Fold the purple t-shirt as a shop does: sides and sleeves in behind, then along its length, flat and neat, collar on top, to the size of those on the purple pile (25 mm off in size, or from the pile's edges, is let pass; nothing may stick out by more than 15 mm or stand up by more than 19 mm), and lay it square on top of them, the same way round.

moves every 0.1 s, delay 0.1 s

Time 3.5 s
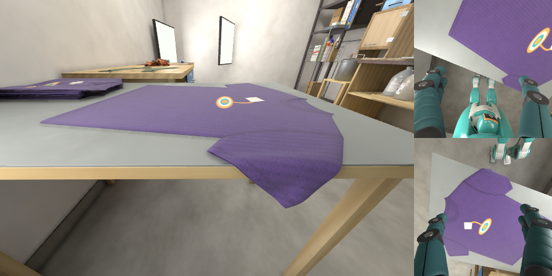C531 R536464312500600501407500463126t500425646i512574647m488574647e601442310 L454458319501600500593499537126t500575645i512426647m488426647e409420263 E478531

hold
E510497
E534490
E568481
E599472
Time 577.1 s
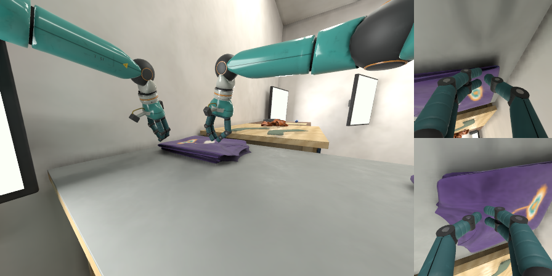C510 R507522378490594534421472555004t500489645i512510647m488510646e569471309 L450522387502588548419473553003t500511646i512490647m488490647e412460295 E496510

R494509498499500499500 L491514502
R496511499 L494517502501500501500
R497511500 L496517502
R498510500 L499516501
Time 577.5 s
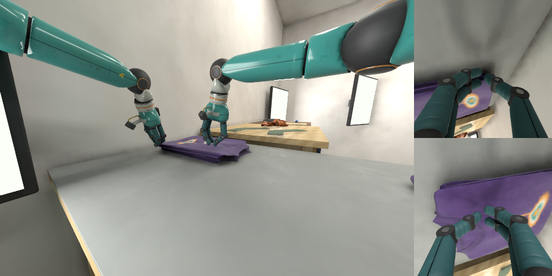C510 R505525377491594533421473555004t500489645i512510647m488510646e567473309 L447528388500587550420471552003t500511646i512490647m488490647e411463295 E496510

R499507500 L499512501
R499505500 L500507501
R500505500 L500504501
L500502500
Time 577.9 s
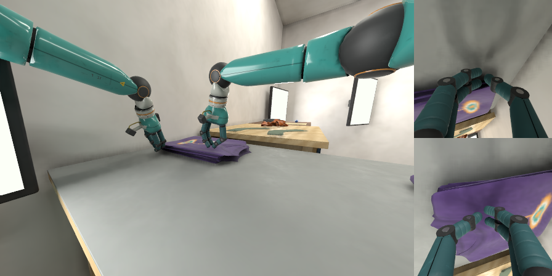C510 R504527378491594533421473555003t500490645i512510647m488510646e566474309 L447532388500587550420471552003t500511646i512490647m488490647e412466295 E496510

Rt500498501
Rt500497502
hold
Rt500496502
L500500501
L501500502
Rt500495502 L502501503
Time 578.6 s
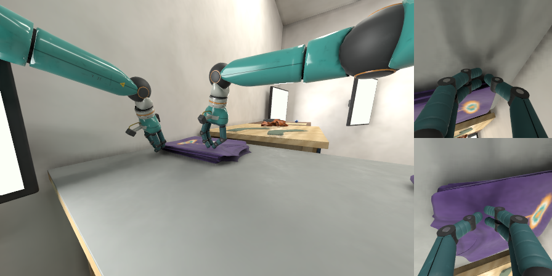C510 R504527378491594533421473555003t500491645i512510647m488510646e566474309 L447532388500587550420470552003t500511646i512490647m488490647e412466295 E496510

L502501504
L502500504
R500503500t500495502 L502500504
Rt500494502 L502500505
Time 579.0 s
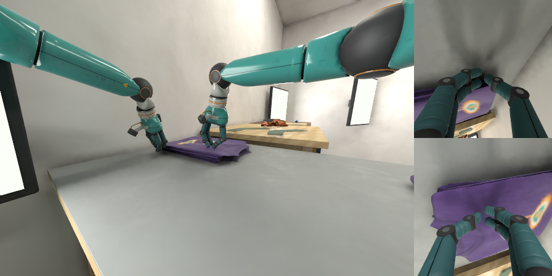C510 R504527378491594533421473555003t500490645i512510647m488510646e566474309 L448533390500587550420471552003t500511646i512490647m488490647e413467296 E496510

L502500505
L503500505
L503500505
L503500505m500499500
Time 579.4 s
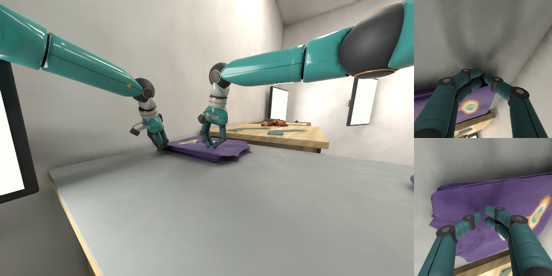C510 R504527378491594533421473555004t500489645i512510647m488510646e566474309 L449532392500587550420471552003t500511646i512490647m488491647e416468297 E496510

L503500505
Rt500494503 L503500504
L502500503
L501500502
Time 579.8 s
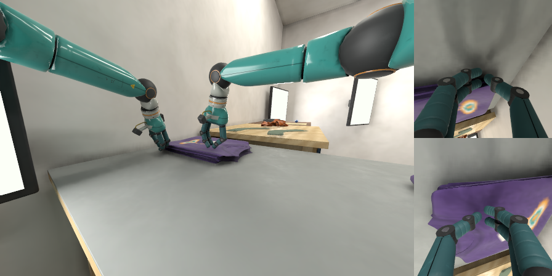C510 R504527378491594533421473555004t500489645i512510647m488510646e566474309 L450532393500587550420471552003t500511646i512490647m488491646e418468298 E496510

L501501502m500498501
hold
hold
hold
R501502500t500494502 L499499499
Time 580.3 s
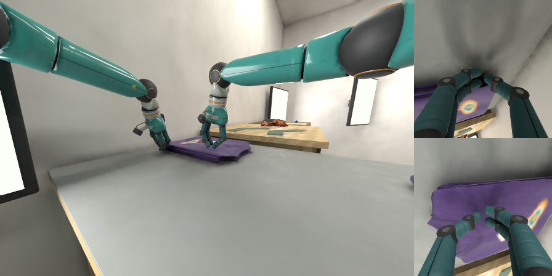C510 R504527378491594533421472555004t500489646i512510647m488510646e566474309 L450532394500587550420471552003t500511646i512490647m488490646e419469298 E496510

R501500500 L498498497
R501496500e501494500 L497496495
R501492500t500495501 L496494492m500501500
R502488500t500499500 L497488492
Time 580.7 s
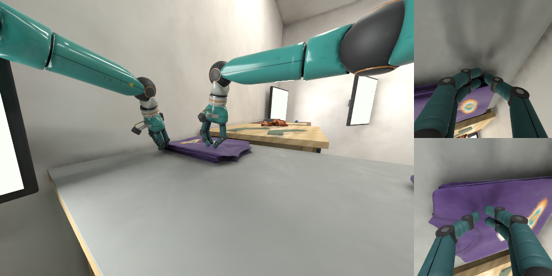C510 R505525378491594533421473555009t500484648i512510647m488510646e566472309 L449531391500587550420470552004t500511646i512490647m488489647e416466297 E496510

R503486500499500501500t500501498i500503500m500502500 L499484492499500500500t500503500i500497500m500498500
R507485500t500502498 L503478492498500499500
R511485500499500501500t500500499i500505500m500504500 L505475492497500499500t500504500i500496500m500497500
R512484500499499501500m500504500 L507476492497500499500t500504500i500496500m500497500
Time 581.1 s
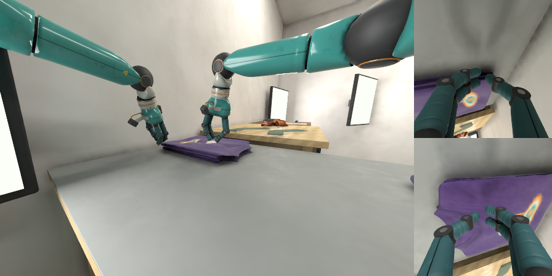C510 R507519377490594532421472555010t500485646i512512647m488512646e569470309 L450522388501588548420472553009t500514646i512488646m488488647e413461295 E496510

R512484501499499501500t500497500i500504500m500505500 L508478493497500499500m500496500
R512485501499500502500t500496500i500504500m500504500 L509480493497500499500t500504500i500496500m500495500
R513485501498500502500m500504500 L510480493496500499500
R513485500498499502500t500496500i500504500m500504500 L512482492496500500500t500505500i500495500m500495500
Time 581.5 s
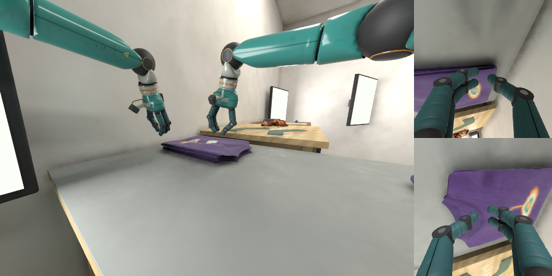C510 R512512378487594530422472555018t500482646i512517647m488517646e573467308 L454513384502590544419476554018t500518646i512483646m488483647e414456295 E496510

R515485501498500502500t500497500i500504500m500504500 L514481491496501500500t500503500
R515485501498500503500t500495500i500505500m500505500 L516483491496501499500t500505500i500495500m500495500
R516485501499500503500 L517483491497500499500
R516486501499499502500t500495500i500505500m500505500 L519485491497500500500t500505500i500495500m500495500
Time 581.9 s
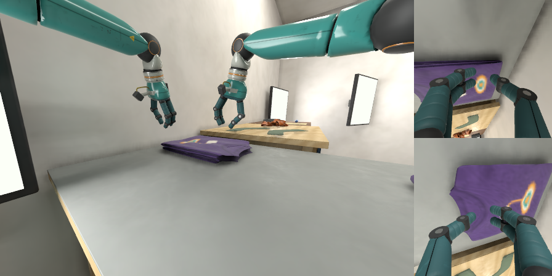C510 R519506378483595528423470556028t500477646i512522647m488522646e578465307 L460505381504592539419479556027t500523646i512479647m488478647e417452295 E496510

R517487501498499502500 L521484491496500499500
R517487501498499502500t500495500i500505500m500505500 L522486491496500499500t500505500i500495500m500495500
R519487501498500502500e511492495 L523487491496500499500t500503500
R517488501499500502500t500495500i500505500m500505500 L523489491t500505500i500495500m500495500
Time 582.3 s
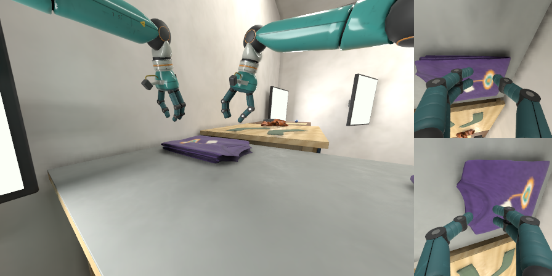C510 R525501378480595526423469555036t500473646i512526647m488526646e581463306 L468500377505594535419483557036t500527646i512474647m488474647e422450296 E496510

R516489501499500502500 L521491493497500500500t500503500
R513493500t500495500i500505500m500505500 L518494494497500500500t500505500i500494500m500495500
R510494501499500501500 L514494496t500503500i500497500
R507496501t500495500i500506500m500505500 L509497497499500500500t500506500i500495500m500495500
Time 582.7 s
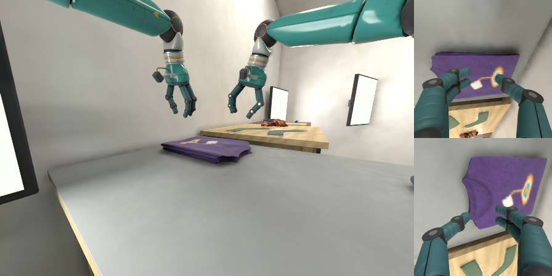C510 R531497378478594524423468556046t500468646i512531647m488531646e584461304 L477497374505595531419486557046t500532646i512469647m488469647e428448297 E496510

R504497500i500504500 L506498498i500496500
hold
hold
L500500500
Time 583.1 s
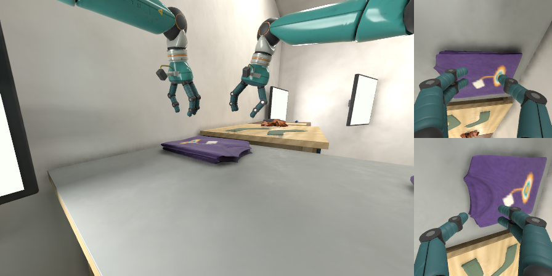C510 R533496378477595524424468556054t500464646i512535647m488535646e585461304 L479496373505595530419486557054t500537646i512465647m488465647e430447297 E496510

hold
R500500500
R501500499 L502500498
R503500498t500499500i500501500m500501500 L504500496i500499500m500499500
R506500496499500500500 L507500493499500499500
R510500494499500499500 L510500490t500501500
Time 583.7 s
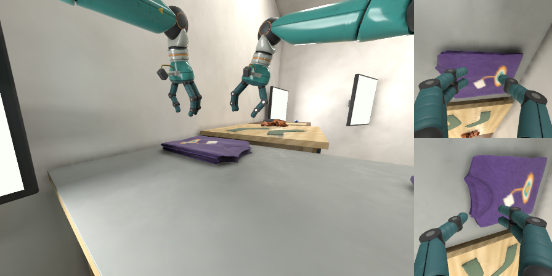C510 R534496377478595523424468556055t500463646i512535647m488535646e587461304 L481496371505595530419487558055t500537646i512464647m488465647e430447297 E496510

R513500491499500498500i500501500m500501500 L515500486
R515501489499500498500t500499500 L519500482499500500500
R519501487499500498500 L523501478498500499500e505493499
R522501485499500497500i500501500m500501500 L527502475498500499500t500501500i500499500m500498500
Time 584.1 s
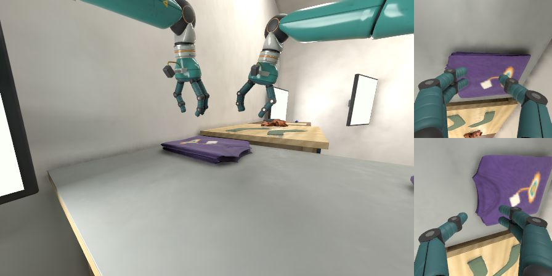C510 R540496374480595522423470556056t500463646i512536647m488536646e591461302 L487496365506596529419488558056t500537646i512464647m488465647e430446297 E496510

R526502482498500496500 L531502471498501499500
R528502480498500496500e525495484 L534501468497501499500
R528503479498500496500 L535502468497500499500
R528503480498501496500t500499500i500501500m500501500 L536503467497500499500t500501500i500499500
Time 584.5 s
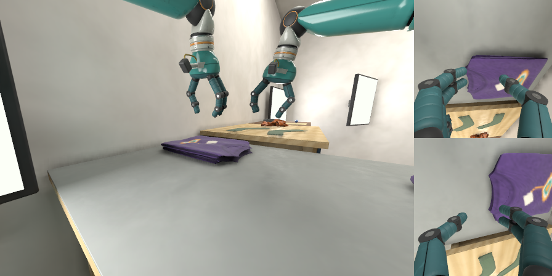C510 R551497366485597521421476557057t500462646i512536647m488536646e601460296 L501497353507596526419491559057t500538646i512464647m488463647e434443296 E496510

R528504480497501496500 L535504468497500499500
R528503480497500497500 L536504468497500498500i500499500
R528503480498500497500t500499500i500501500m500501500 L536504468i500499500
R528504480498500496500 L536504468498501499500
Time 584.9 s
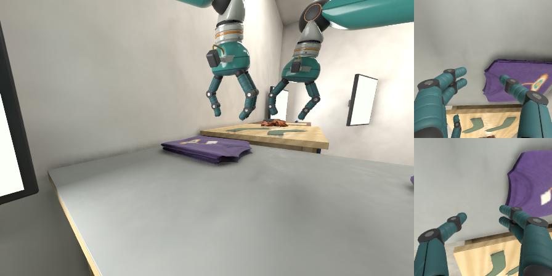C510 R565499356491598518421482558058t500462646i512537647m488537646e613459287 L518499337509597522419494559059t500539646i512463646m488463647e444442296 E496510

R528504480498500496500 L536504468497501499500
R528505480498500496500t500499500i500501500m500501500 L535505469497500499500t500501500i500499500m500498500
R528505480498500496500 L535505469497500498500
R527506480498501496500t500499500i500501500m500501500 L536505469i500499500
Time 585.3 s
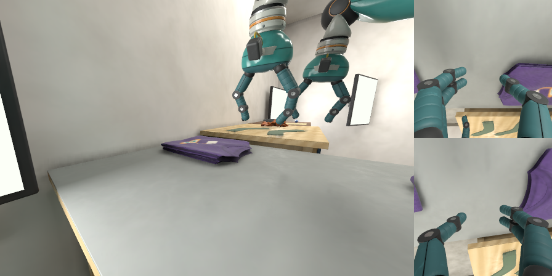C510 R575500348496599516420488559060t500461646i512538647m488538646e619458281 L531501325510598519419497559060t500539646i512462646m488462647e452441295 E496510

R527506480497501496500i500501500 L536506469498501498500i500499500
R527507480497500496500 L536507469497501498500
R527508481498500496500 L536509470497500498500
R527509481498500496500t500499500i500501500m500501500 L536510470498500498500t500501500i500499500
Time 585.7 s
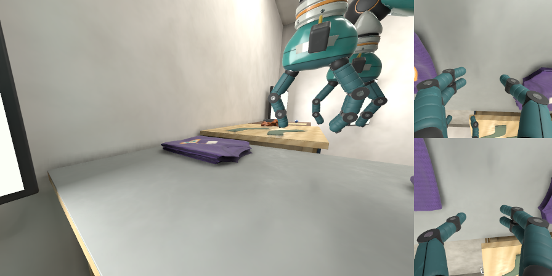C510 R587503340502599512420495559061t500460646i512538647m488538646e625457272 L547503312513598515420502560061t500539646i512462646m488461647e464443293 E496510

R527510481497500496500 L536510469498500498500
R526511481497500496500 L536510470498500498500
R526513480498500496500 L537512470498501498500
R526513481498501496500t500499500i500501500m500502500 L536513471498501498500t500501500i500499500m500499500
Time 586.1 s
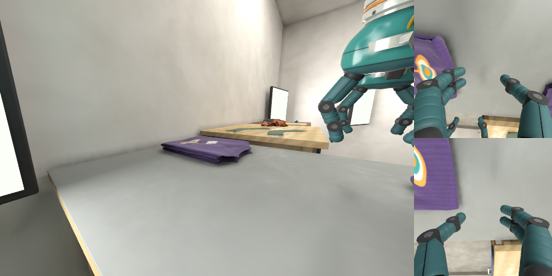C510 R600509330509599509420502560062t500460646i512539647m488539646e631454260 L565509297516598511420506560062t500540646i512461646m488461647e481446287 E496510

R524512482498501496500 L533512473498500498500
R521511484498500496500t500499500i500502500 L529511476498500498500t500501500m500498500
R517509487499500497500i500501500 L524509480i500499500
R514508489499500498500 L521508484499500499500
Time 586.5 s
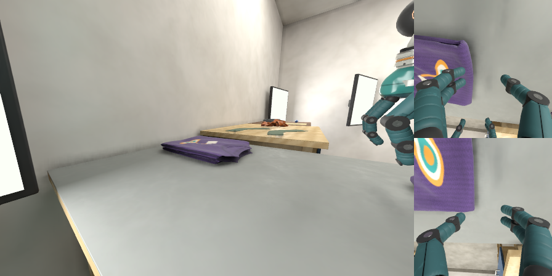C510 R609513324514599506420508560064t500459646i512540647m488540646e633452253 L577513287517598509420509560063t500541646i512461646m488460647e493451280 E496510

R512507491499500498500 L517507487499500499500
R510505493t500499500i500501500 L513506490t500501500i500499501
R506503496499500499500 L509503493i500499501
R503502497 L505502496i500499500
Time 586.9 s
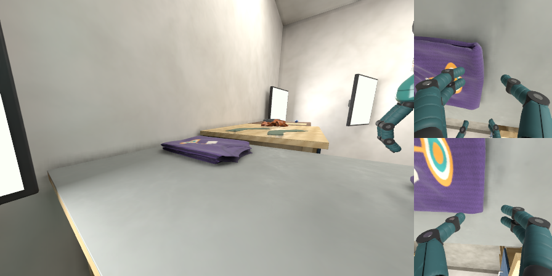C510 R614516321516599505421510560065t500458646i512540647m488540646e634451250 L584516282518598508421510560065t500541646i512459647m488460647e499453275 E496510

R502501499 L502501498
hold
hold
hold
E492501
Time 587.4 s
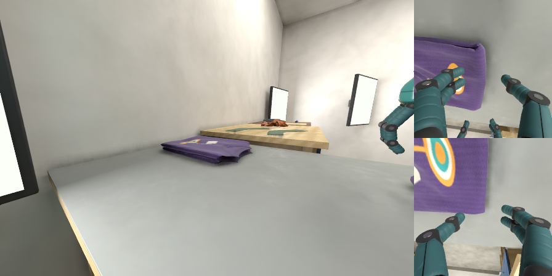C510 R614516320517598505421510560065t500458646i512541647m488540646e634450249 L584516282518598508421510560065t500542646i512459647m488460647e499453275 E496510

E469502
E436503
E404504
E383505
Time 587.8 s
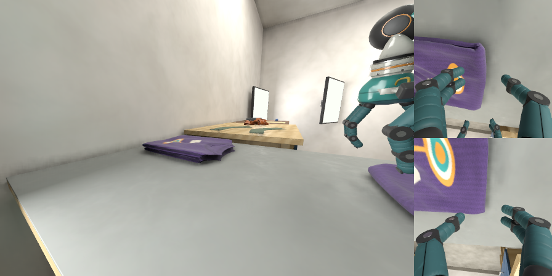C511 R598516337516598507412510547065t500458646i512541647m488540646e629450270 L575516294517598511412510547065t500542646i512459647m488460647e492453274 E487510

E380506
E396505
E428504
hold
